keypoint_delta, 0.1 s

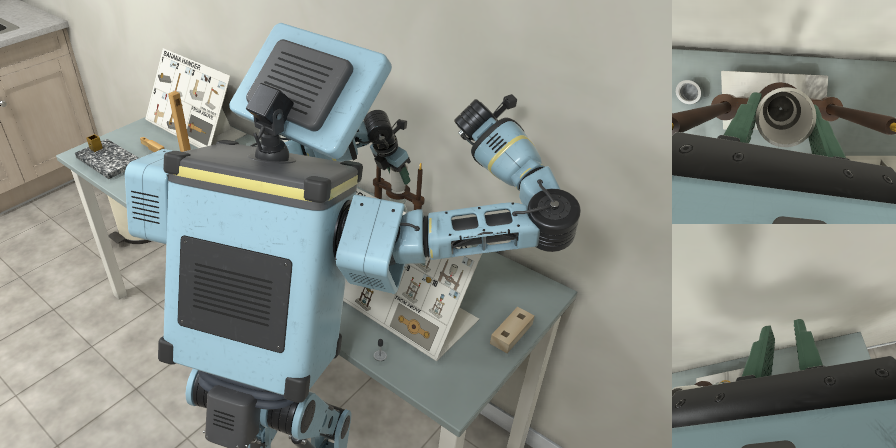R 404 804 1342, 52 66 53, 72 0 -70, 24. L 161 997 1516, 33 91 24, 61 -1 -79, 51. Base. Camera 1207, -2 61 79, 100 3 0

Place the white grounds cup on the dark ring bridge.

R500500500 L500501500494500508506500493 B500500500
